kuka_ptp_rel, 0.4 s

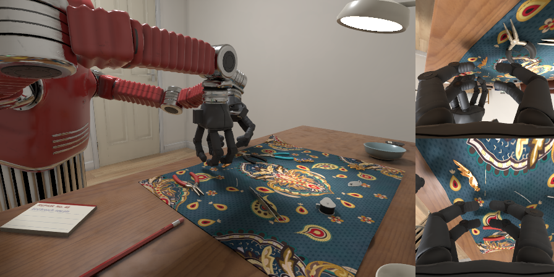R joints 124 42 -104 92 -78 86 -69, 609 -230 24, 0 0 -100, 46 -89 0, 15, tips 18 -15 131, 18 15 131, -18 15 130, -18 -15 131. L joints 94 3 -58 60 -90 80 46, 658 -138 45, -6 -64 -76, 100 -9 0, 33, tips 18 25 131, 18 -24 131, -18 -25 131, -18 25 131. Torso joints 185. Camera 594 -757 222, 0 97 -25, 100 1 2

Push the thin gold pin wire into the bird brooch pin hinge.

R: PTP_REL {A1 -1.80, A2 -1.18, A3 -0.44, A4 -1.49, A5 -0.94, A6 -1.54, A7 2.39}
R: GRIP(14.4)
L: PTP_REL {A1 -0.39, A2 -1.68, A3 0.91, A4 -3.85, A5 2.03, A6 0.55, A7 -5.65}
L: GRIP(22.7)
L: SET_thumb({thumb_x 0.0, thumb_y -1.0, thumb_z -1.1})
L: SET_index({index_x 0.0, index_y 4.9, index_z -2.4})
L: SET_middle({middle_x 0.0, middle_y 4.9, middle_z -2.4})
L: SET_ring({ring_x 0.0, ring_y -5.1, ring_z -2.4})
